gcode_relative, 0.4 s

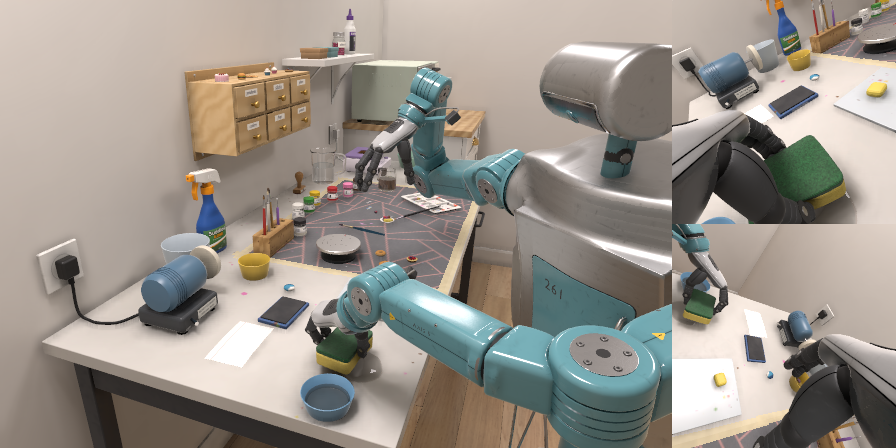R 306 -406 991, 0 0 -100, 100 0 0, 96, tips 15 -12 123, 21 106 124, 4 106 125. L 519 -167 788, -29 -20 -94, -57 82 0, 52, tips 15 -12 124, 21 -78 125, 4 -79 126. Camera 814 469 1293, -37 -85 -37, -92 40 0

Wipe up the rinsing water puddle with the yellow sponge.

T1 G91 G1 X0.1 Y0.2 Z0.0
T2 G91 G1 X0.0 Y4.0 Z-16.0 A0.1 B0.4 C-0.1 S37.6
T2 M100 (thumb) 0.0 1.0 0.0
T2 M100 (index) 0.0 -1.3 0.2
